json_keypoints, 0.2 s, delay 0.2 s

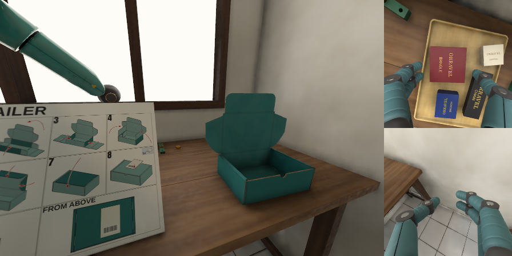R 589 -286 177, 78 0 -63, 1 -100 1, 30, tips 0 -24 145, 12 23 147, -12 23 147. L 306 683 61, 5 28 -96, 98 -18 0, 96, tips 0 57 146, 12 -57 147, -12 -56 147. Base. Head 46 14. Camera 173 67 282, 68 69 -24, 72 -70 0
{"right": {"points": [495.6, -285.9, 252.4, 588.7, -260.6, 176.7, 589.3, -310.9, 177.3], "thumb": [0.0, -24.2, 145.3], "index": [11.5, 23.1, 146.8], "middle": [-11.5, 23.2, 146.8]}, "left": {"points": [299.1, 649.1, 175.8, 362.8, 672.2, 61.0, 248.4, 693.1, 60.6], "thumb": [0.0, 56.9, 146.3], "index": [11.5, -56.7, 147.1], "middle": [-11.5, -56.2, 147.0]}, "base": [0.0, 0.0, 0.000], "head": [0.798, 0.245]}

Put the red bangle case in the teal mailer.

{"right": {"points": [495.5, -285.8, 252.2, 588.7, -260.6, 176.8, 589.3, -310.8, 177.4], "thumb": [0.0, -24.0, 145.3], "index": [11.5, 23.2, 146.7], "middle": [-11.5, 23.3, 146.8]}, "left": {"points": [298.9, 649.3, 145.1, 355.4, 673.9, 30.2, 255.2, 691.9, 29.9], "thumb": [0.0, 48.9, 145.3], "index": [11.5, -47.0, 146.4], "middle": [-11.5, -45.9, 146.3]}, "head": [0.795, 0.245]}
